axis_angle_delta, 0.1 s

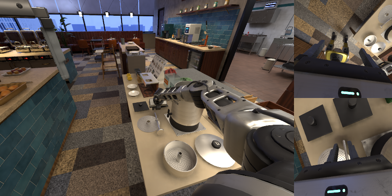R 590 -530 75, 42 -27 -87, -54 -84 0, 30. L 342 -2 532, 0 0 -100, 0 -100 0, 110. Base. Camera 110 -56 596, 65 -53 -54, -63 -78 0

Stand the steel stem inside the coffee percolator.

right position: 0.0 -0.1 -0.9; rotation: -0.15 -0.97 -0.20 0.2
left position: 0.0 0.0 0.0
base: 0.0 0.0 0.0
